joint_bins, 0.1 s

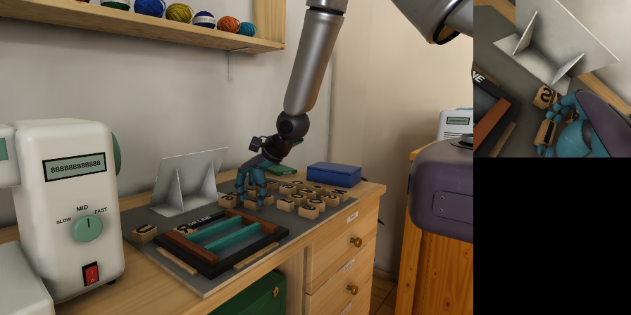R joints 6 48 -2 112 -17 -18 11, 553 -34 795, 0 0 -100, 100 0 0, 40, tips 15 19 125, 24 73 126, 6 73 126, -10 40 66, -21 40 60. Torso joints 684. Base. Camera 63 521 1062, 69 -70 -20, -72 -70 -1

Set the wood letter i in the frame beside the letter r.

128 128 128 128 128 128 128 66 128 128 128 128 129 128 128 129 128 128 128 128 128 128 128 128 128 128 128
